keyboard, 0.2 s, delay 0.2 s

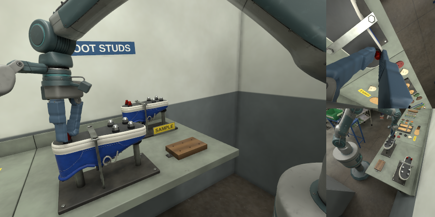R -275 164 408, -4 99 -13, -33 -13 -93, 14. Camera 353, -2 25 97, 100 7 0

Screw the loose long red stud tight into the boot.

> a2 w2 e26 x5
